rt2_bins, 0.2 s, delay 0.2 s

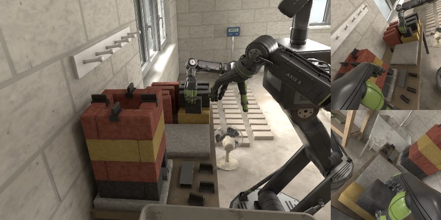R 431 -352 186, 1 1 -100, 10 100 1, 54, tips 15 13 125, 21 82 126, 4 81 126, -12 80 122, -27 79 109. L 355 299 457, 0 -1 -100, -57 82 -1, 96, tips 15 12 123, 21 -106 124, 4 -106 125, -13 -107 122, -28 -104 102. Base. Camera 538 1053 813, 5 -90 -44, -100 -2 -7

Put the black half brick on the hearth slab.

0 128 128 128 128 128 128 137 128 135 126 128 122 127 128 125 127 128 126 129 128 132 128 128 128 128 128 128 128 0 128 128 128 128 128 128 128 128 128 128 128 128 128 128 128 128 128 128
